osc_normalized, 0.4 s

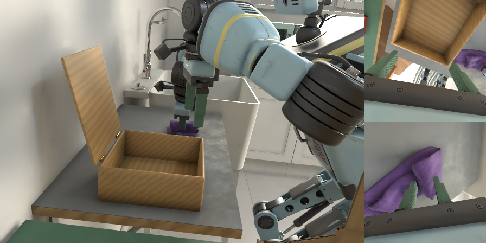R 488 1 55, -1 -50 -86, -3 -86 50, 34. L 454 304 191, 0 0 -100, 22 -98 0, 109. Base. Camera 449 946 404, 4 -94 -35, -99 -8 9

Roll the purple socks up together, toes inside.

[0.027, -0.043, 0.158, 0.560, -0.085, -0.207, 0.17, 0.000, 0.000, 0.000, 0.000, 0.000, 0.000, -0.97, 0.000, 0.000, 0.000]
